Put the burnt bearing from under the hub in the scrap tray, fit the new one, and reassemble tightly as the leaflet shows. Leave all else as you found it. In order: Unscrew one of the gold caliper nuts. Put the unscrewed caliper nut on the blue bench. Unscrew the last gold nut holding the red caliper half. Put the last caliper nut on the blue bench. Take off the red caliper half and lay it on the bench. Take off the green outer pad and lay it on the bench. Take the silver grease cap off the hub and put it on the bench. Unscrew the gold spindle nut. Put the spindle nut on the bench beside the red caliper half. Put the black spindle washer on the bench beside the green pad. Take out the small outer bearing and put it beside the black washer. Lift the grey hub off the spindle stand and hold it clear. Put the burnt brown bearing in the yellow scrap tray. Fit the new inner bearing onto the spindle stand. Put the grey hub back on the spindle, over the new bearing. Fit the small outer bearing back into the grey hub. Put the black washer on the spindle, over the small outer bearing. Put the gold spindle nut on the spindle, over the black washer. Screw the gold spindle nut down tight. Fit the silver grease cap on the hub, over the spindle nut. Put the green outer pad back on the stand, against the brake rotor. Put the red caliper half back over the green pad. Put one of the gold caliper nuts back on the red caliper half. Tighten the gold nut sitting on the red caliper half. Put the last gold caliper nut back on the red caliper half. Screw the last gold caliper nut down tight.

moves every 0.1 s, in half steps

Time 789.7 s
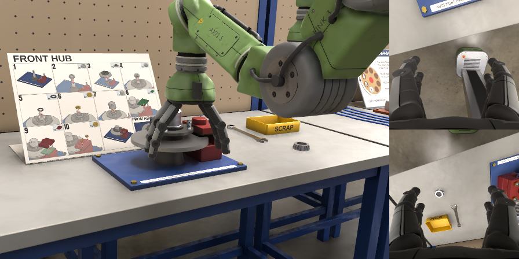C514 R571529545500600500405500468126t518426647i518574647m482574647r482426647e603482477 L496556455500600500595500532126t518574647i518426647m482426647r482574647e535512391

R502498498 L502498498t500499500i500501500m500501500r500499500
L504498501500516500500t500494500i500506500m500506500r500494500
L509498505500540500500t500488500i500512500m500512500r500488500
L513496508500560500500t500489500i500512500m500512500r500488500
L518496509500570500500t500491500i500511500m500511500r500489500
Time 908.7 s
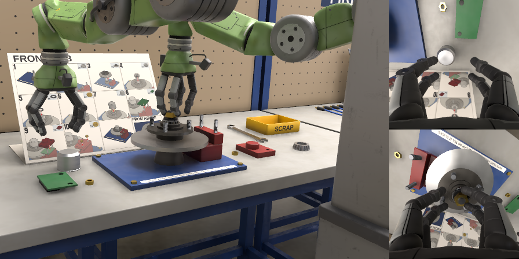C514 R488550522499600500450500414026t518478646i518520645m482529647r482479646e553501481 L418560502501600500417501444062t519539647i518461646m482461646r482539647e469490444

R521502468i500500501m500492498
R511500470i500503501m500488498
R496500474i500504501m500488498
R485500482m500491498
R474500492m500497499
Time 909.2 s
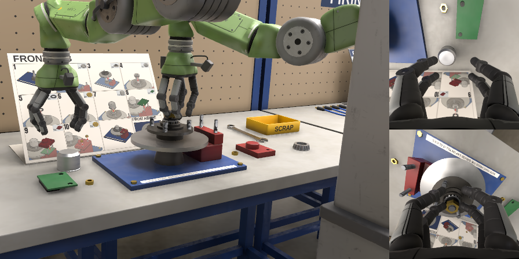C514 R488551516500600500450500414029t518478646i518522646m482517645r482475647e554503478 L419560502501600500417500444062t519539647i518461646m482461646r482539647e469490444

R467500497m500502500
R464498504m500504501r500507499
R467496509r500510498
R474496516r500511498
R479494523
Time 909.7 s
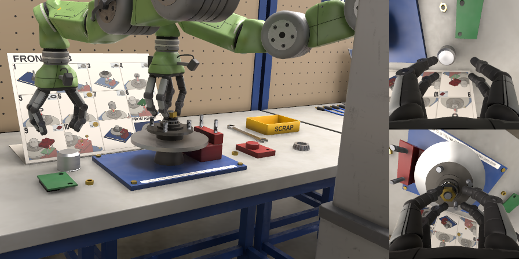C514 R481551519501600500450500414034t519472648i518523646m482521646r482481646e547500481 L418560502501600500417500444062t519539647i518461646m482461646r482539647e469490444

R488496526t499506499r500501500
R498498527t499507498r500498500
R511500520t500506498r500497500
R521498515t500503499
R532496509t500499501r500498501
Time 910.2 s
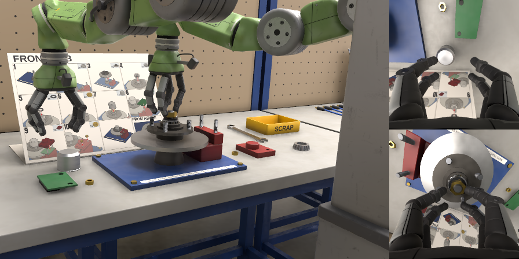C514 R481550525500600500450500413033t518479646i518529648m482521646r482479645e546498484 L417560502501600500417501444062t519539647i518461646m482461646r482539647e469490444

R539498502t500498501
R541500493i500491499
R539500488i500488498
R531500481i500488498
R528504471i500492498
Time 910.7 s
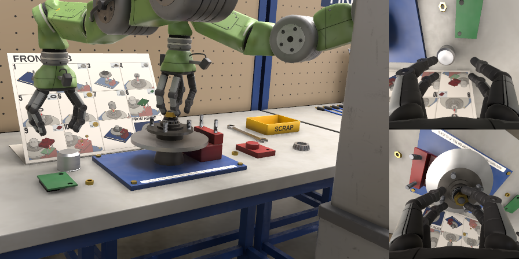C514 R488550522499600500450500414027t518477647i518520646m482530647r482478646e553501481 L417560502501600500417501444062t519539647i518461646m482461646r482539647e469490444

R523504468i500500499m500492499
R513502470i500503501m500489499
R496500474i500504501m500489498
R483500482m500491498
R472500492m500499500
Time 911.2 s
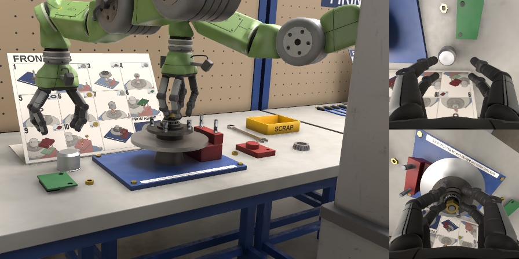C514 R488551516500600500450500414029t518477647i518522647m482518645r482474647e554503478 L419560502501600500417500444062t519539647i518461646m482461646r482539647e469490444

R467500497m500503500
R464498506m500504501r500506498
R467496509r500509498
R476496516r500510497
R483496523r500504499
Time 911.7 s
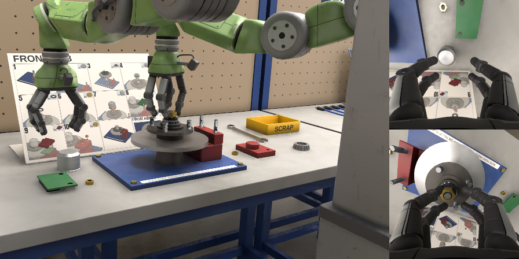C514 R481551519501600500450500414034t519472648i518522647m482521646r482480645e547500481 L418560502501600500417500444062t519539647i518461646m482461646r482539647e469490444

R494496525t499506498r500500501
R505496519t499507498r500498501
R510498511t499506499
Rt500504499
Rt500501500
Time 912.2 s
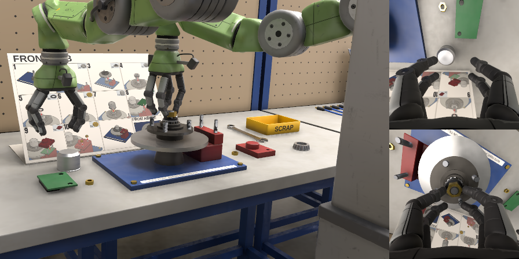C514 R480550523500600500450500413028t518479646i518523647m482521646r482478646e546499483 L418560502501600500417501444062t519539647i518461646m482461646r482539647e469490444

Rt500499500
hold
hold
Rt500499500
hold
R504500501
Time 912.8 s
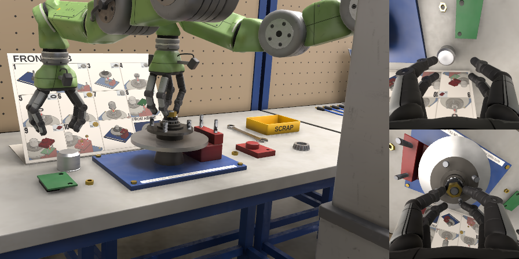C514 R481550523500600500450500413030t518477646i518524647m482521646r482478646e546499483 L418560502501600500417501444062t519539647i518461646m482461646r482539647e469490444

R507500509
R513500516i500498499
R523500515
R532500507i500492499
R538500496i500488498
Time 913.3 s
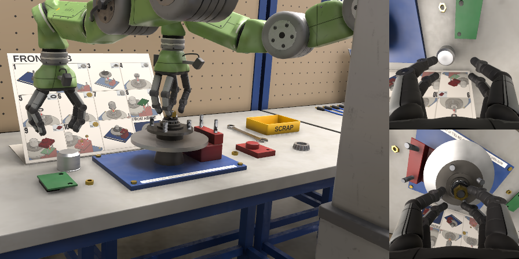C514 R484550524500600500450500413038t518477646i518532648m482521646r482478646e548500483 L418560502501600500417501444062t519539647i518461646m482461646r482539647e469490444

R539500488i500486498
R533500481i500486497
R528502471i500491498
R521502468i500501500m500490498
R509500470i500505501m500488497
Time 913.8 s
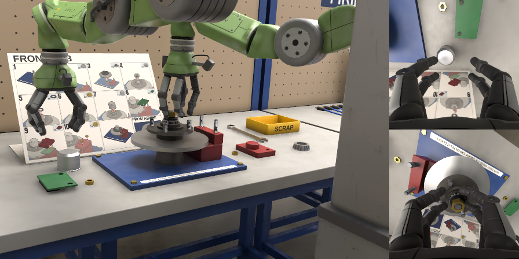C514 R490550519500600500450500413025t518477646i518518645m482527647r482478646e555503479 L418560502501600500417501444062t519539647i518461646m482461646r482539647e469490444

R496500476m500489497
R485500482m500491497
R474500490m500498500
R467500497m500503501
R466498503r500506499
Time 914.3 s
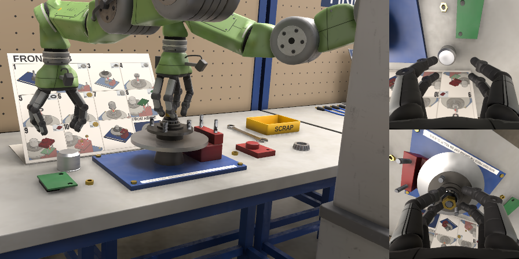C514 R484551517500600500450500414029t518477646i518522646m482520646r482471648e551502478 L418560502501600500417500444062t519539647i518461646m482461646r482539647e469490445

R467496509r500509498
R474496516r500510498
R481496523r500505499
R488496528t499506499r500501500
R498498527t499507499r500498500
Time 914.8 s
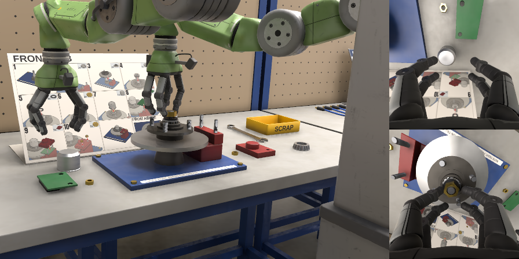C514 R479550522500600500450500413031t518475647i518522646m482521646r482480646e545499483 L418560502501600500417500444062t519539647i518461646m482461646r482539647e469490444

R510498523t500506499
R523498515
R533498507t500499500
R539500502
R541500493i500491499
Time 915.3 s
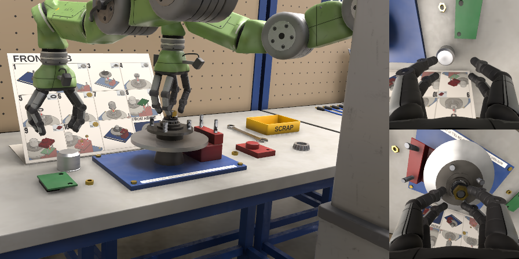C514 R485550524500600500450500413037t518478646i518531648m482521646r482478646e548500483 L418560501501600500417501444062t519539647i518461646m482461646r482539647e469490444

R539498488i500488498
R531500481i500488498
R526504472e520502483
R519502469i500501500m500492499
R511500470m500490498
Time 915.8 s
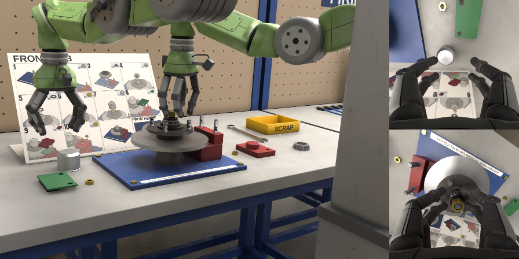C514 R490550519500600500450500413026t518478646i518520646m482527647r482478646e555502479 L418560502501600500417501444062t519539647i518461646m482461646r482539647e469490444

R496500476m500490498
R483500482i500502500m500492498
R472500490m500499500
R467498497m500502501r500502500
R466498505m500504501
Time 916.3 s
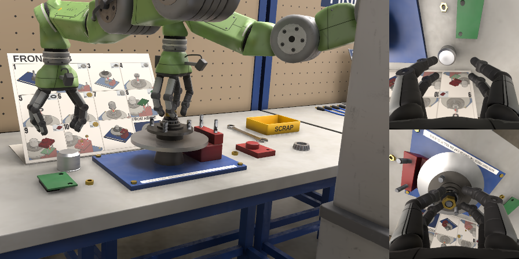C514 R484550517500600500450500414029t518478646i518523646m482520646r482471647e551501478 L418560502501600500417500444062t519539647i518461646m482461646r482539647e469490445

R469498511r500509499
R476498516r500510498
R481496523r500504499
R488496526t499505499r500499500
R496498527t499506499
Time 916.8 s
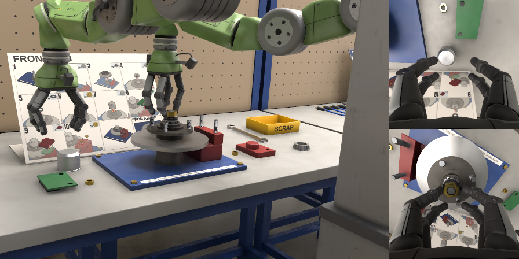C514 R479550522500600500450500413032t518475647i518523646m482523646r482479646e545498483 L418560502501600500417500444062t519539647i518461646m482461646r482539647e469490444

R510498523t500506499
R519498515t500503499
R519498507t500499500
R513498504i500496500
Ri500493499
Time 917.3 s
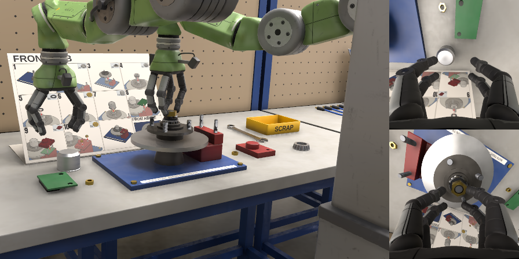C514 R481550525500600500450500413036t518477646i518529648m482523646r482478646e546498484 L418560501501600500417501444062t519539647i518461646m482461646r482539647e469490444

Ri500492499
R508502501i500490498
R520500501i500488498
R534500499i500487497
R540500494i500485497
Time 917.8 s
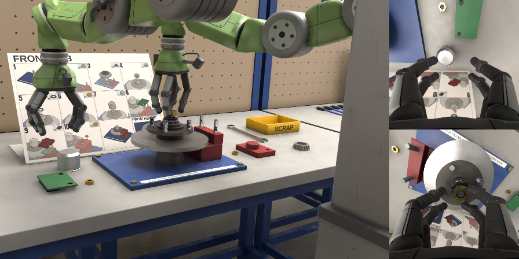C514 R485550524500600500450500414037t518477646i518530648m482523646r482478646e549499483 L418560502501600500417501444062t519539647i518461646m482461646r482539647e469490444

R539500488i500483496
R531500481i500485496
R528502473i500493498m500495499
R520502471i500504501m500490498
R508500472i500508502m500488498
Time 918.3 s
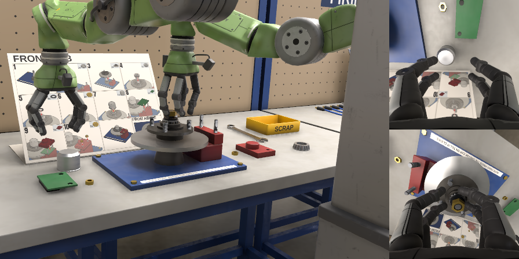C514 R490550519500600500450500413023t518477646i518517645m482527647r482478646e555503479 L418560502501600500417501444062t519539647i518461646m482461646r482539647e469490444

R496500476i500508502m500489498
R485500482m500492498
R474500490m500499500
R469500497m500503501
R466498505m500504501r500506499
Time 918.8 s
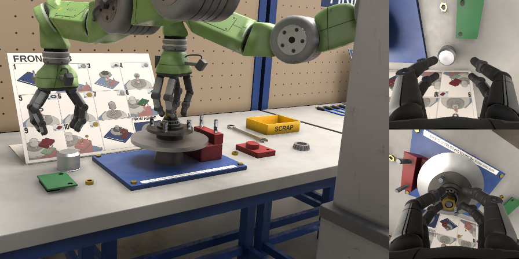C514 R485550516500600500450500414029t518477646i518523646m482520646r482470648e551502478 L418560502501600500417500444062t519539647i518461646m482461646r482539647e469490444

R467498511r500509498
R475496518r500510498
R481496523m500501500r500505499
R488496528t499505499r500500501
R498498527t499507498
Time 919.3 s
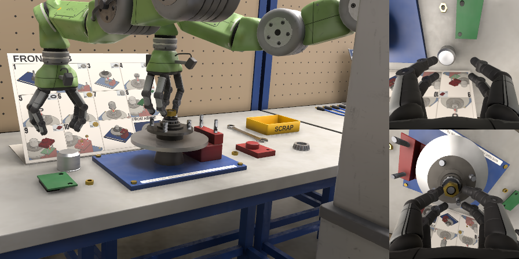C514 R479550522500600500450500413031t518476647i518523646m482522646r482479646e545499483 L418560502501600500417500444062t519539647i518461646m482461646r482539647e469490444

R512498522
R523496515t500501500r500499500
R532498507t500499501
R539500502
R540498496i500491499
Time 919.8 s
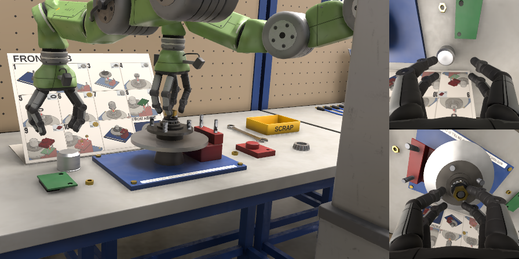C514 R485550524500600500450500413037t518478647i518531648m482523646r482477647e549500483 L418560501501600500417501444062t519539647i518461646m482461646r482539647e469490444

R537500488i500488498
R529500481i500490498
R528504471i500495499
R520502471i500501500m500490498
R509500470i500503501m500488498
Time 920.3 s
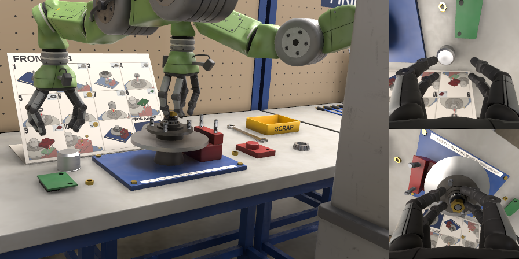C514 R490550519500600500450500413027t518477647i518520646m482526647r482477647e555503479 L418560502501600500417501444062t519539647i518461646m482461646r482539647e469490444

R494498477m500490498
R483500482m500496500
R472500490i500501500m500501500
R467500497m500503501
R468500505
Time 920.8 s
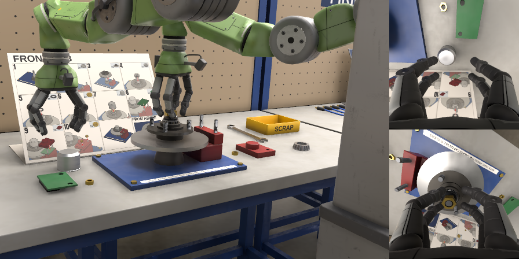C514 R484550517500600500450500413029t518477647i518522647m482522646r482471648e551502478 L418560502501600500417500444062t519539647i518461646m482461646r482539647e469490444

R471498511r500508499
R476498518r500507498
R483496523r500502499
R494496523
R507498519t500506498r500498501
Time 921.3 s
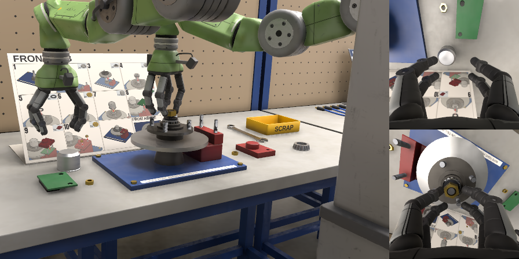C514 R480550522500600500450500413031t518476647i518523647m482522647r482478646e545499483 L418560502501600500417500444062t519539647i518461646m482461646r482539647e469490444

R510498511t500505498
Rt500501500
hold
Rt500499501
Rt500499500
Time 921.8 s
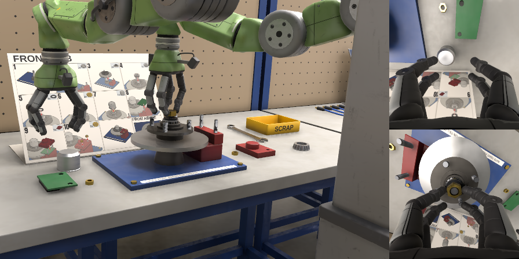C514 R481550522500600500450500413029t518478647i518523647m482522647r482477647e546499483 L418560502501600500417501444062t519539647i518461646m482461646r482539647e469490444

hold
hold
hold
R501498496500486500500t500503500i500497500m500497500r500503500
R501498494500472500500t500505500i500495500m500495500r500506500
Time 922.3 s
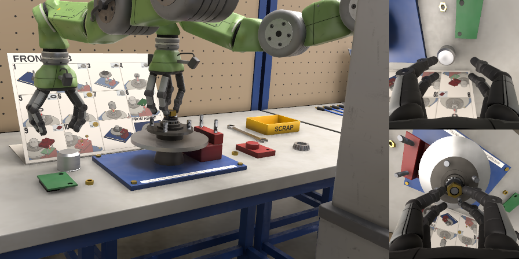C514 R480550522500600500456500410027t518478647i518522647m482521647r482478647e546499483 L418560502501600500417501444062t519539647i518461646m482461646r482539647e469490444

R501498494500464500500t500505500i500495500m500495500
R501498494500464500500t500505500i500499500m500495500r500506500
R501498494500464500500t500503498i500495498m500496498r500504498
R503498493500464500500t500509496i500485494m500488495r500513495
R503498493500466500500t500515494i500475490m500480491r500520491
